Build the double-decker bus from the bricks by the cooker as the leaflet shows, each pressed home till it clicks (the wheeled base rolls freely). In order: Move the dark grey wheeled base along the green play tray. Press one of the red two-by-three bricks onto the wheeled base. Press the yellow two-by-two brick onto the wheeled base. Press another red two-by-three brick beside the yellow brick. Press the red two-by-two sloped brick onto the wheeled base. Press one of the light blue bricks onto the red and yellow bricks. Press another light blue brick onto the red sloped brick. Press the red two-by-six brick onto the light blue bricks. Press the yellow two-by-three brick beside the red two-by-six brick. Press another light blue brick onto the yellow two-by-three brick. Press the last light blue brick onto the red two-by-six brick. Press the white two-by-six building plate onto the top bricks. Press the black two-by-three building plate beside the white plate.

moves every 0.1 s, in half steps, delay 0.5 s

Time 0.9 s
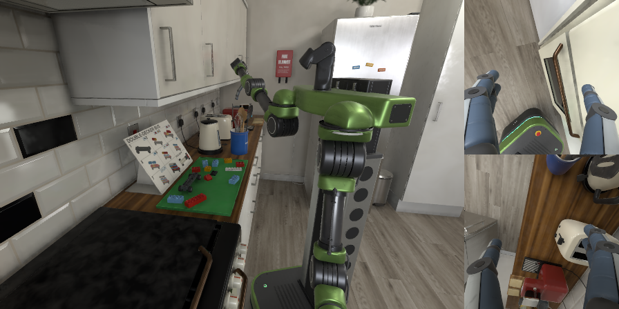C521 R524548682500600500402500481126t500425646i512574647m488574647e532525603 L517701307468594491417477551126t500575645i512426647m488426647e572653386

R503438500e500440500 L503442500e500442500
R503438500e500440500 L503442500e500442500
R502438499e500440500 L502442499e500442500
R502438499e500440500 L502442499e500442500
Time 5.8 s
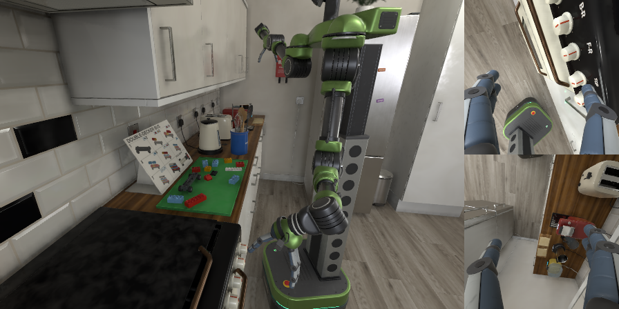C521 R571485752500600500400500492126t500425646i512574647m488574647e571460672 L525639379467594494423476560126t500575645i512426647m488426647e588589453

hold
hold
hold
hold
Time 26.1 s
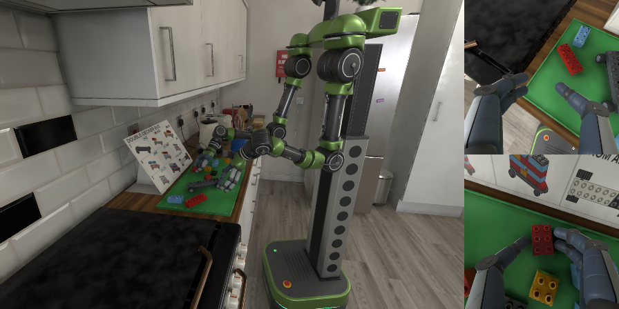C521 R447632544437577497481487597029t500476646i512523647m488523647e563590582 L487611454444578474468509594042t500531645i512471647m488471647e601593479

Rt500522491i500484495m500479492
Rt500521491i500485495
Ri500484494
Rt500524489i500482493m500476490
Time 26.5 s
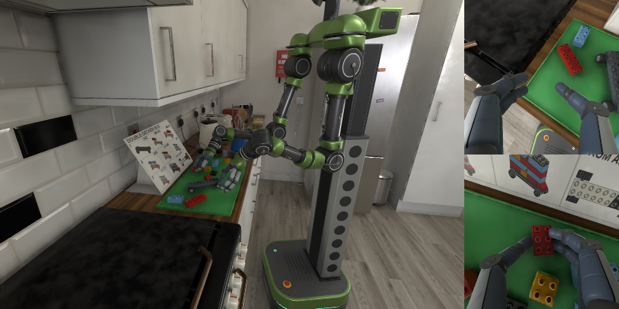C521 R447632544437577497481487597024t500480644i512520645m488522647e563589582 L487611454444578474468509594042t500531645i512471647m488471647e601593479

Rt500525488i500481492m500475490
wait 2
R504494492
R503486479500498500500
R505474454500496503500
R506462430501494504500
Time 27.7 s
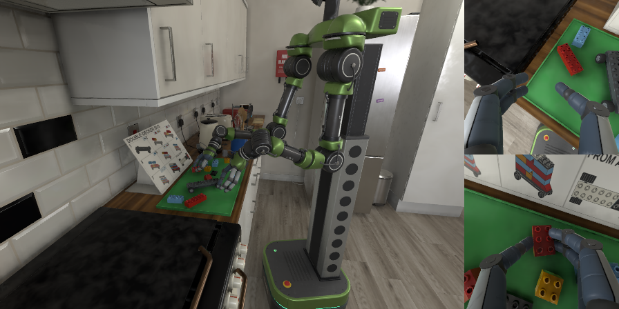C521 R447630539436577497480487597023t500481644i512520646m488522647e563589581 L487611454444578474468509594042t500531645i512471647m488471647e601593479

R511482368501488507500t500524489i500480492m500474489
R510492382501490507500
R508500401501492507500
R507506431501494504500
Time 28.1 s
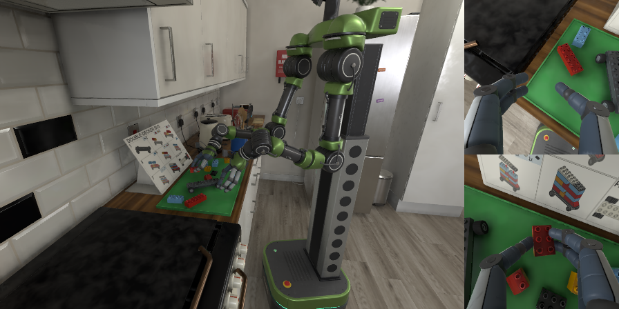C521 R448623520434575494475485596023t500481644i512520646m488522647e559587574 L487611454444578474468509594042t500531645i512471647m488471647e601593479

R505506456
R505504478
hold
hold
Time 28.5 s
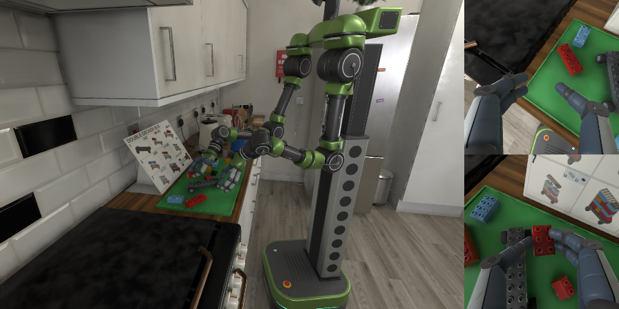C521 R450621498432572491470483594023t500481644i512520646m488522647e555584566 L487611454444578474468509594042t500531645i512471647m488471647e601593479

hold
hold
hold
hold
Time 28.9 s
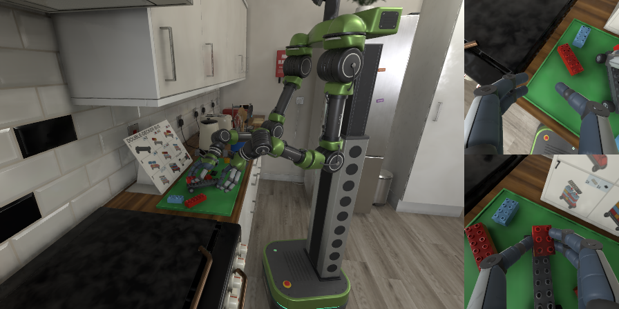C521 R450622490431571490468482593023t500481644i512520646m488522647e553583563 L487611454444578474468509594042t500531645i512471647m488471647e601593479

hold
Rt500523490m500474488
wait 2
R501500502504502499500
R501502502507502496500
R500502500509504495500
R500504500506504495500
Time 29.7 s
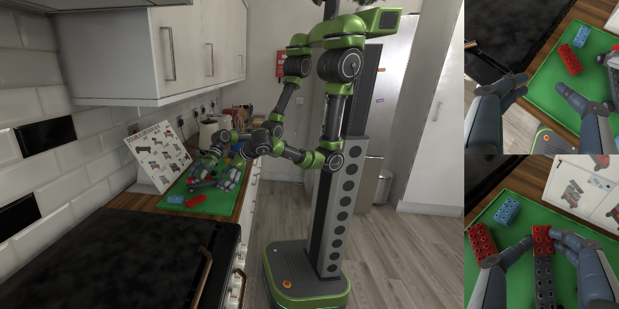C521 R450622490431571490468482593023t500481644i512520646m488522646e553583563 L487611454444578474468509594042t500531645i512471647m488471647e601593479

hold
R501502502
R504504502502500499500
R504506502
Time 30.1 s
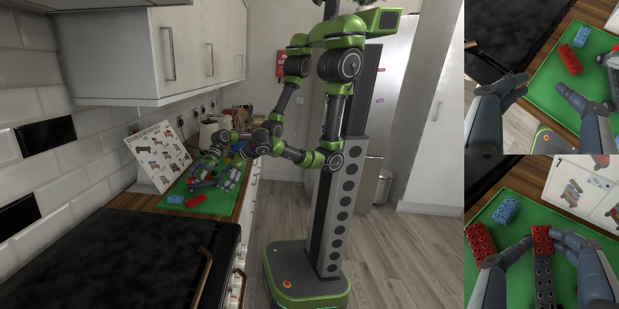C521 R450622490432573494469479593023t500481644i512520646m488522646e552582562 L487611454444578474468509594042t500531645i512471647m488471647e601593479

R503508500
R501510502
R501516502503500500500
R504524502507500502500
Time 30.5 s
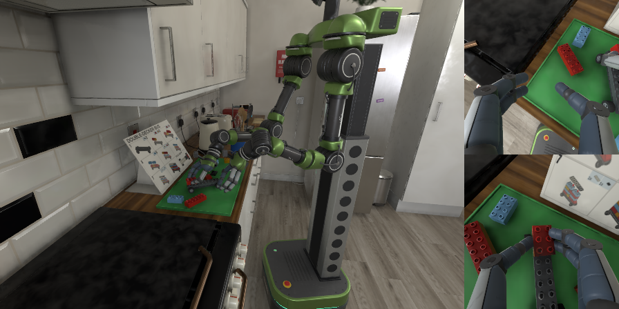C521 R450623490433574495470479593023t500481644i512520646m488522646e552581561 L487611454444578474468509594042t500531645i512471647m488471647e601593479

R506534500508500501500
R506540500508500501500
R504536502t500522491m500473488
Rt500524489m500476491
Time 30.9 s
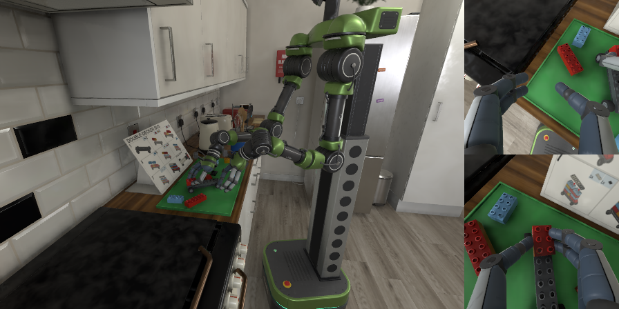C521 R450624490432574495470478593023t500481644i512520646m488522646e551581560 L487611454444578474468509594042t500531645i512471647m488471647e601593479

hold
hold
hold
hold
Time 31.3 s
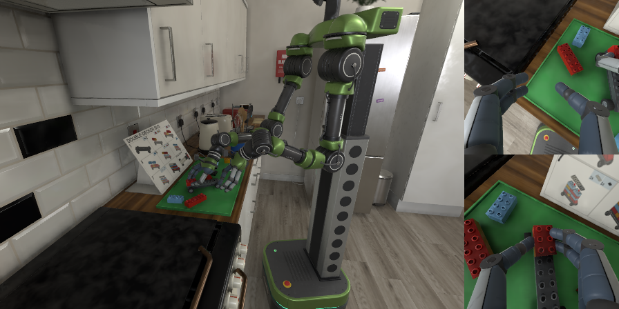C521 R450625489430571498471474592023t500483643i512522646m488524646e551580559 L487611454444578474468509594042t500531645i512471647m488471647e601593479

hold
R504516507496498493500t500517493i500483495m500480494
R504500507492498491500t500506498i500494499m500493499
R502498509492498491500t500499500i500501500m500501500
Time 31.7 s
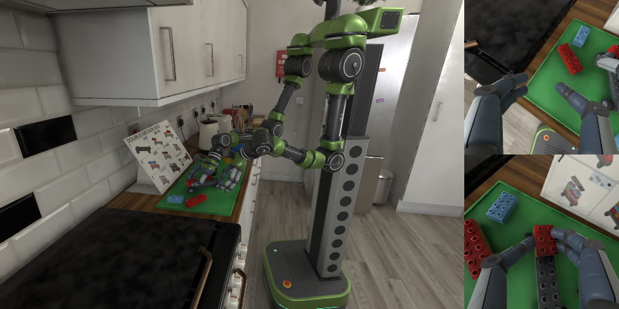C521 R450625489430571499471473592023t500484642i512523646m488525646e551581559 L487611454444578474468509594042t500531645i512471647m488471647e601593479

R501498507t500498500i500502500m500502500
R501498507497500497500t500498500i500504500m500503500
R502496506t500497500i500506501m500504500
R504488505t500490502i500509501m500505500
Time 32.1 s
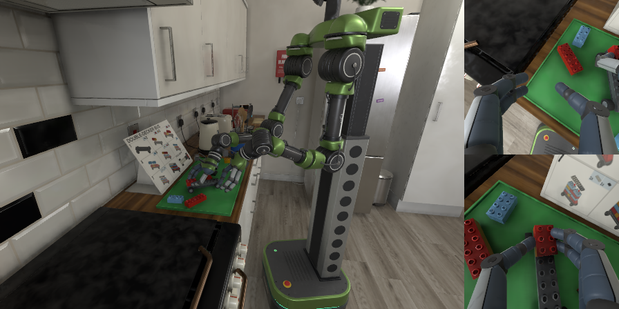C521 R450625489431572497470475592023t500483642i512522646m488525647e552581560 L487611454444578474468509594042t500531645i512471647m488471647e601593479

R502474506t500487502i500507501m500502500
R506452516497504500500t500490502i500503501
R510438533499510498500t500497501i500499500m500498500
R517440567497520497500
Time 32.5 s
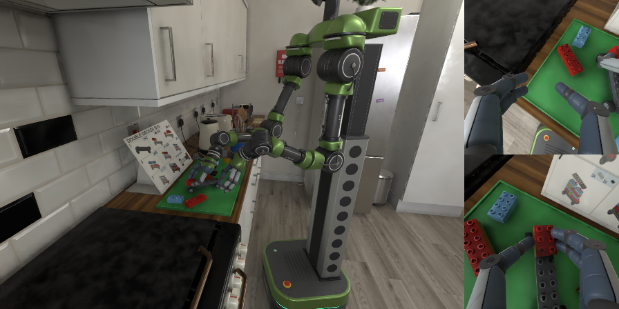C521 R450625489433574496470478593030t500480643i512525646m488529647e552581560 L487611454444578474468509594042t500531645i512471647m488471647e601593479

R525458597496528495500
R530486622495534497500
R530510632495538497500
R532528633495540497500
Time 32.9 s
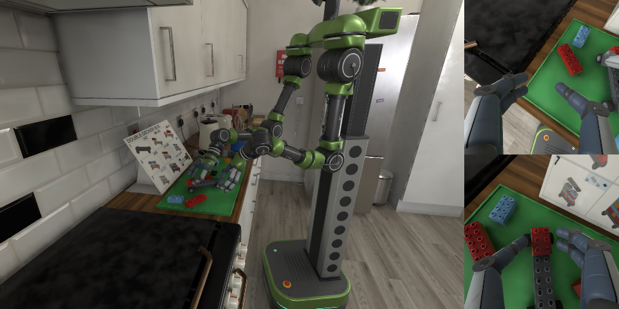C521 R451619492433574496471479593045t500468645i512531647m488531647e552582562 L487611454444578474468509594042t500531645i512471647m488471647e601593480

R532536633495540497500
R532540630495538497500
R531538623495536497500
R528532610494532500500
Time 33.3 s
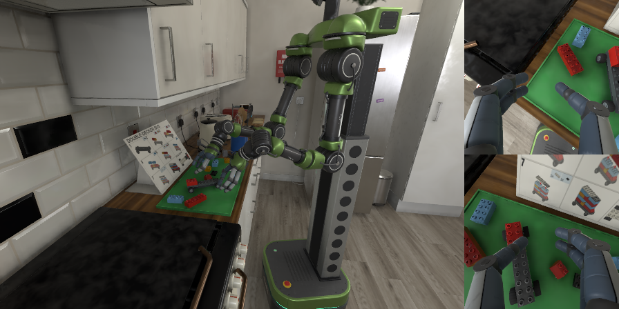C521 R455614509435576506487482598043t500469645i512530646m488529647e560587570 L487611454444578474468509594042t500531645i512471647m488471647e601593479

R524522593496528498500
R519512568497520500500
R512506545499514498500
R508502525500508500500
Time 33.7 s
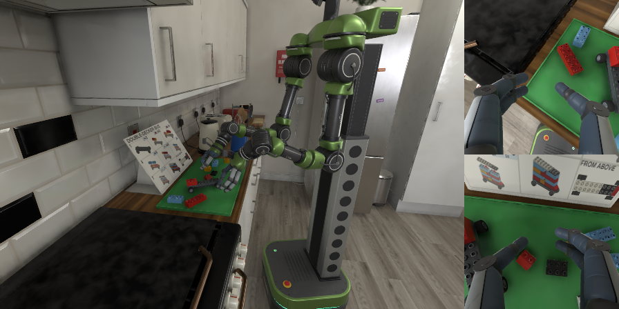C521 R460621531439578517509486599043t500469645i512530646m488529647e571591579 L487611454444578474468509594042t500531645i512471647m488471647e601593479

hold
hold
hold
hold
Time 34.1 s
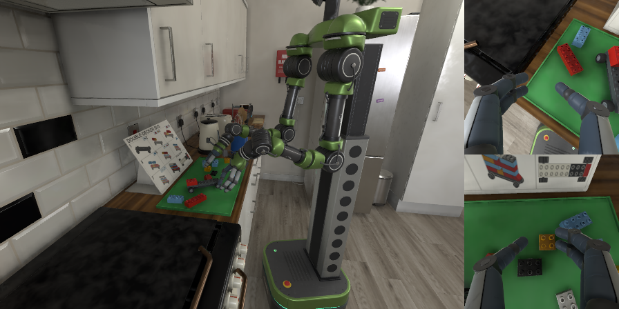C521 R463624545443579523522488597043t500469645i512530646m488529647e577592583 L487611454444578474468509594042t500531645i512471647m488471647e601593479

hold
hold
hold
hold
R500500500
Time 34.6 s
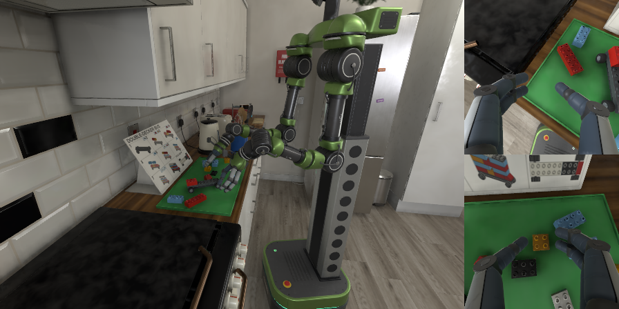C521 R463624546443578524524488596043t500469645i512530646m488529647e578592583 L487611454444578474468509594042t500531645i512471647m488471647e601593479

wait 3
R501506502
R503516500
R503532500
R503542500
R503538500
R501528502
R501514502
hold
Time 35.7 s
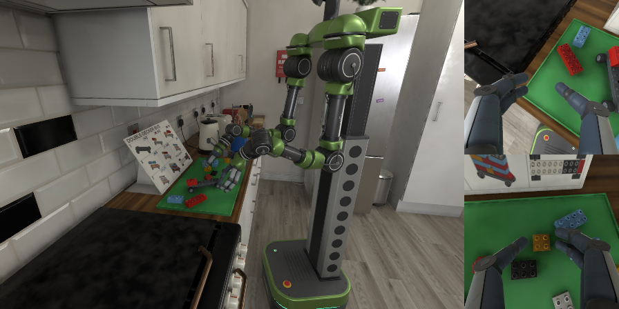C521 R463626546443578524524488596043t500469645i512530646m488529647e578592583 L487611454444578474468509594042t500531645i512471647m488471647e601593479

hold
Rt500504500i500496500m500495500
Rt500512500i500488500m500488500
R501500502
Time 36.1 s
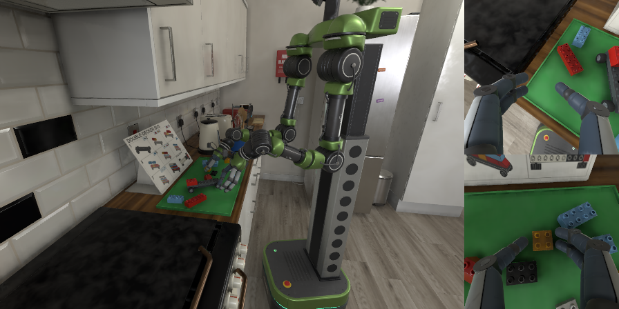C521 R463632546443579524524488596043t500469645i512530646m488529647e578593584 L487611454444578474468509594042t500531645i512471647m488471647e601593479

Rt500507498i500495499m500493498
Rt500515494i500488496m500485495
Rt500525488i500480492m500477491
Rt500526487i500479491m500476490
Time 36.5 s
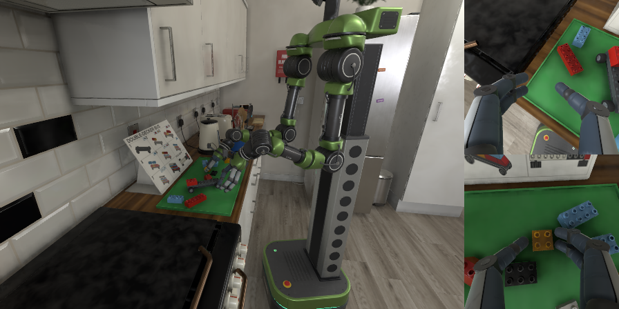C521 R463632546443578524524488596034t500474645i512525647m488526647e578593584 L487611454444578474468509594042t500531645i512471647m488471647e601593479

Rt500526488i500477491m500474490
hold
Rm500474489
hold
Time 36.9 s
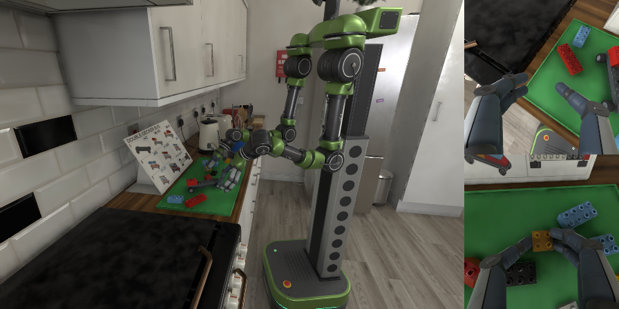C521 R463632546443578524524488596024t500480644i512521646m488522647e578593584 L487611454444578474468509594042t500531645i512471647m488471647e601593479

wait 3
R502492493500498500500
R501482483500496500500
R500468460501488502500
R499456438503480503500t500520492i500481493m500478492
R500454408503470503500t500517494i500484495m500481494
R498454386505464503500m500481493
